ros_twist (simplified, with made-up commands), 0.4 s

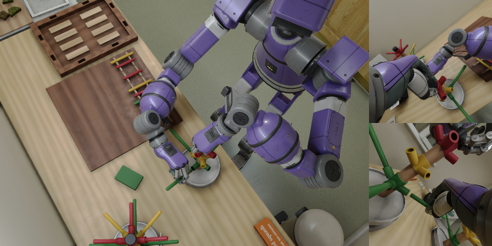R 569 61 108, 30 50 -81, -17 87 47, 5, tips 15 37 124, 23 57 125, 7 57 125, -10 43 56. L 467 62 261, -16 1 -99, -95 26 16, 23, tips 16 -24 124, 24 -61 125, 7 -63 125, -10 -43 55. Base. Camera 817 237 1266, -32 -25 -92, -72 69 6

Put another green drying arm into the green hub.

right_twist: {linear: {x: -0.008, y: 0.002, z: 0.003}, angular: {x: -0.04, y: -0.06, z: 0.07}}
right_gripper: {position: 0.000}
right_thumb: {thumb_x: -0.004, thumb_y: -0.001, thumb_z: 0.001}
right_index: {index_x: 0.000, index_y: 0.000, index_z: 0.000}
right_middle: {middle_x: 0.000, middle_y: 0.000, middle_z: 0.000}
right_ring: {ring_x: 0.000, ring_y: 0.000, ring_z: 0.000}
left_twist: {linear: {x: 0.000, y: 0.000, z: 0.000}, angular: {x: 0.00, y: 0.00, z: 0.00}}
left_gripper: {position: 0.008}
left_thumb: {thumb_x: 0.000, thumb_y: 0.000, thumb_z: 0.000}
left_index: {index_x: 0.000, index_y: 0.000, index_z: 0.000}
left_middle: {middle_x: 0.000, middle_y: 0.000, middle_z: 0.000}
left_ring: {ring_x: 0.000, ring_y: 0.000, ring_z: 0.000}
cmd_vel: {linear: {x: 0.000, y: 0.000}, angular: {z: 0.000}}
